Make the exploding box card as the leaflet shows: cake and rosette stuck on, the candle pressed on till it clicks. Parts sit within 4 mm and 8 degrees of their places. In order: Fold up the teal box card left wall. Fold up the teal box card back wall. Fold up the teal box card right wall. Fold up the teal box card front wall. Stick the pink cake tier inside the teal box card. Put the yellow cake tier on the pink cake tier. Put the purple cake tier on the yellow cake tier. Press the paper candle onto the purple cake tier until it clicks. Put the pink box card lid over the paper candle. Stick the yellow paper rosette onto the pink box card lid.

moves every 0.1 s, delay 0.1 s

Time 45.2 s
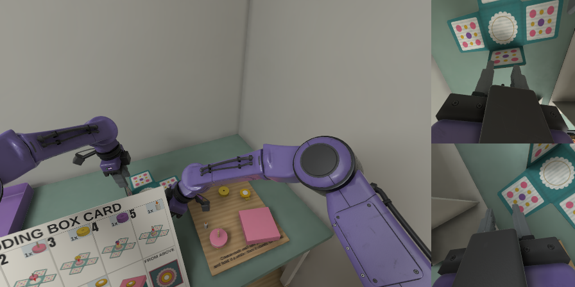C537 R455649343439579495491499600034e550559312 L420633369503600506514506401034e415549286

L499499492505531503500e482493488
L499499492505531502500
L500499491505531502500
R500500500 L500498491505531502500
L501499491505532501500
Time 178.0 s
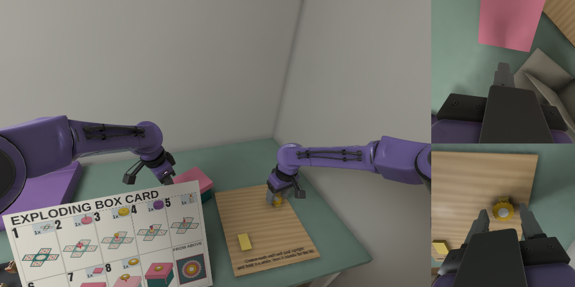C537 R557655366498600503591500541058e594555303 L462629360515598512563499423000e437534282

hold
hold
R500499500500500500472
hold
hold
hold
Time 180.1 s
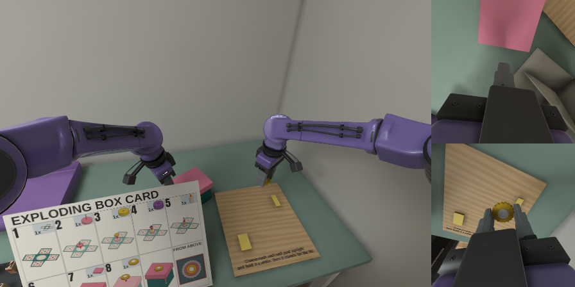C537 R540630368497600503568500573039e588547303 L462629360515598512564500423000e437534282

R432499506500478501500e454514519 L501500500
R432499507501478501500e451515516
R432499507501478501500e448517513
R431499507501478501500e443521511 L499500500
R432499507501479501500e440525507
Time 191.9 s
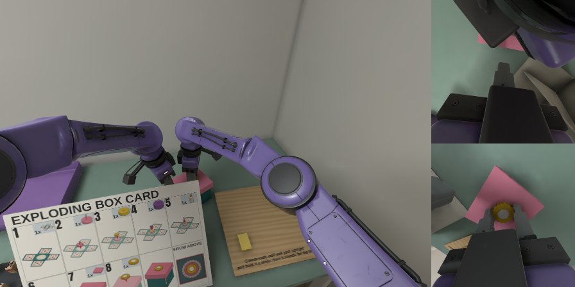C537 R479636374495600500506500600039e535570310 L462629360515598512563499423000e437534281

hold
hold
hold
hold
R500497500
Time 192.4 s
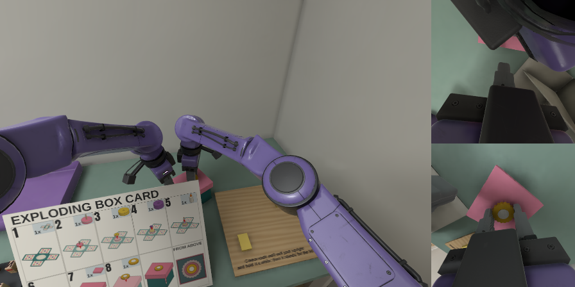C537 R479635374495600500506500600039e535570311 L462628360515598512564499423000e437534282

R500496500
R500500500
R500508499
R500513499
R500513500
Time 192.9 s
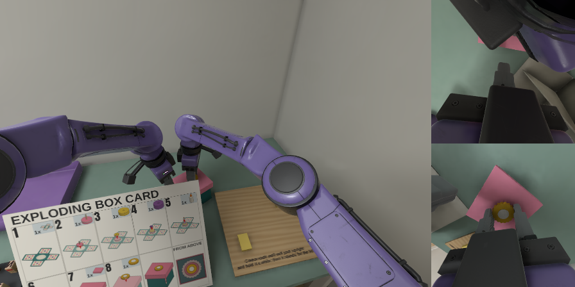C537 R479635374495600500506500600039e535570311 L462628360515598512563499423000e437534282

hold
R501509500
hold
hold
hold
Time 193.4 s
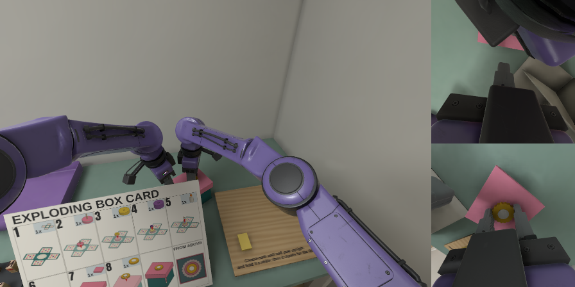C537 R479637375495600501506500600039e535571311 L462628360515598512563500423000e437534282

hold
hold
L500501502
hold
hold
R500509501
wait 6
R500506500
R500502500
R500498500
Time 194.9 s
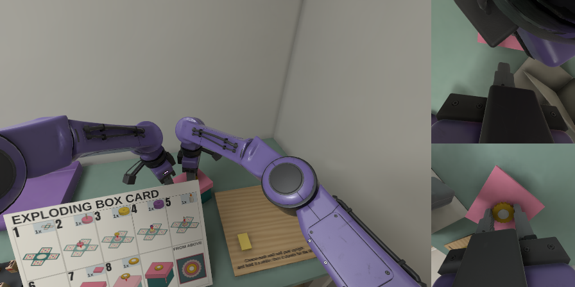C537 R479636375495600501506500600039e535571311 L462628360515598512563500423000e437534282

R500495500
hold
R500496500
hold
hold
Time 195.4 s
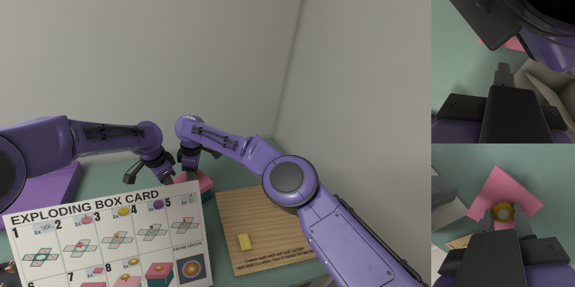C537 R479635374495600500506500600039e535570311 L462628360515598512563499423000e437534282

hold
R500503500
R501505499
R501505499
hold
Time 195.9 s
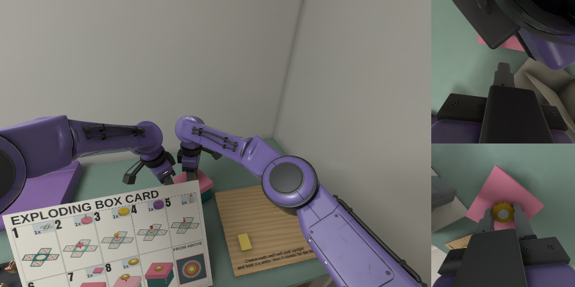C537 R479636374495600500506500600039e536570311 L462628360515598512563499423000e437534282

hold
R500500500500500500513
hold
hold
R500500500
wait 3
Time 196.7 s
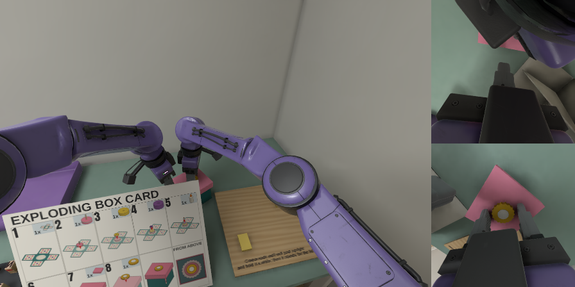C537 R479636374495600500506500600052e536570311 L462628360515598512563499423000e437534282

R500496500
R500493500500500499500
R500489501500500497500
R500489501499500496500
R500493500499500496500
R500497500500500498500
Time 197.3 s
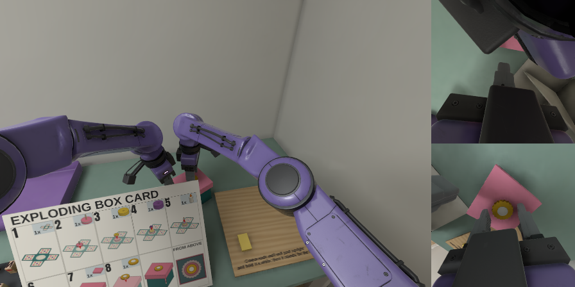C537 R479633374498600500506500600052e533571310 L462628360515598512563499423000e437534282

hold
hold
hold
R500500499500500500460
R499500499500500500460
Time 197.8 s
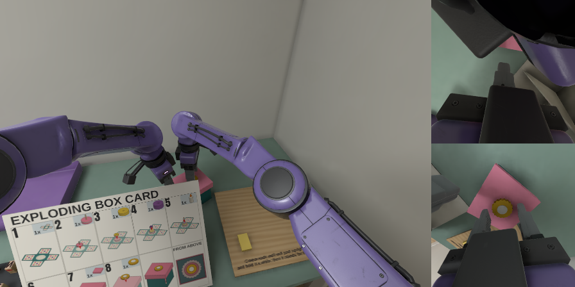C537 R479632374500600500506500600052e531571309 L462628360515598512563499423000e437534282

R500500500500500500465
hold
R500500500
hold
hold
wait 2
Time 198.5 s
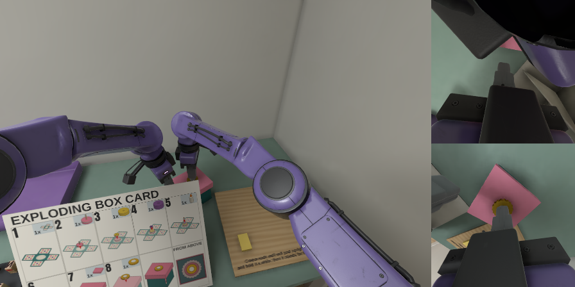C537 R479632374500600500506500600000e531571309 L462629360515598512563499423000e437534282

R500504499
R500508499
R500511499
R501511500
R501509500
hold
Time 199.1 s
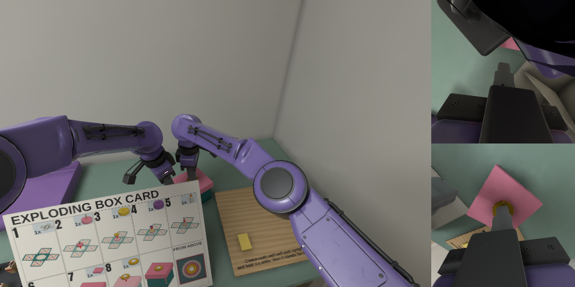C537 R479635374500600500506500600000e531572309 L462628360515598512563500423000e437534282

R500509500
hold
R501509500
hold
R500509501
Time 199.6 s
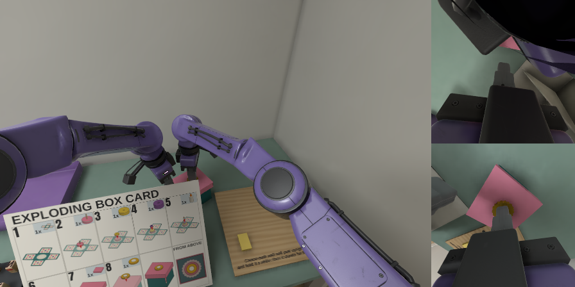C537 R479635375500600500506500600000e532572310 L462628360515598512563500423000e437534282

hold
hold
R500509500
hold
hold
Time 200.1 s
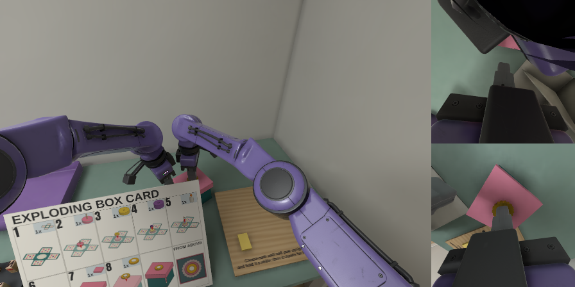C537 R479635375500600500506500600000e531572310 L462628360515598512563500423000e437534282

hold
R500501501
R500495501
R500494501
hold
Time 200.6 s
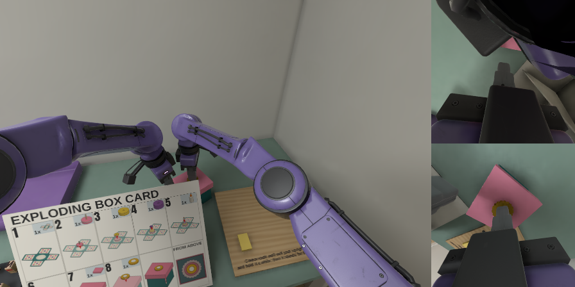C537 R479633374500600500506500600000e532571309 L462629360515598511563499423000e437534281

hold
hold
hold
hold
R500500500
